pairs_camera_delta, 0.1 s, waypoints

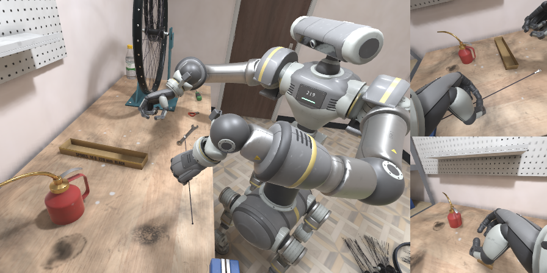R -165 -50 661, -13 98 -15, -99 -14 -7, 5, tips 14 26 90, 15 52 92, 6 37 62, -8 34 56, -18 33 50. L -45 90 552, 4 49 87, 97 -21 8, 0, tips 15 -33 91, 16 -43 92, 6 -37 57, -8 -34 51, -18 -34 47. Camera 1413, 13 -83 -54

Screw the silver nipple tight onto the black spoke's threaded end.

R: position x=-19 y=-1 z=+7 rotation rx=+7.2 ry=+3.8 rz=+4.3 grip=-1 thumb thumb_x=+0 thumb_y=+0 thumb_z=+0 index index_x=+0 index_y=-1 index_z=+0 middle middle_x=+0 middle_y=+0 middle_z=+0 ring ring_x=+0 ring_y=+0 ring_z=-1 little little_x=+0 little_y=+0 little_z=+0 | L: position x=-10 y=-1 z=+10 rotation rx=-6.2 ry=+0.1 rz=+6.6 thumb thumb_x=+0 thumb_y=-2 thumb_z=-1 index index_x=+1 index_y=+3 index_z=-2 middle middle_x=+0 middle_y=+0 middle_z=+0 ring ring_x=+0 ring_y=+0 ring_z=+0 little little_x=+0 little_y=+0 little_z=+0
